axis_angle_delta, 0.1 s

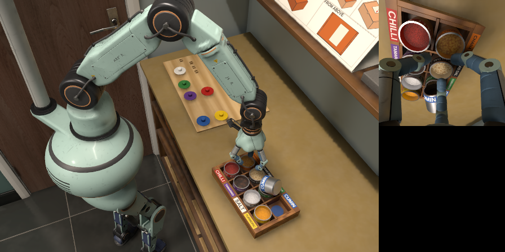R 217 -464 100, -2 -5 -100, 75 -66 2, 44, tips 0 -27 145, 21 12 144, -34 19 146. Base. Camera -449 -759 1090, 51 42 -75, 60 -80 -4

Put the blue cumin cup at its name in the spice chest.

position: 2.1 4.9 -0.8; rotation: 0.36 -0.08 0.93 9.1; gripper: 2.9; thumb: 0.0 0.4 -0.1; index: -0.3 -0.2 -0.1; middle: 1.6 -0.9 -0.3
base: 0.0 -0.1 0.0
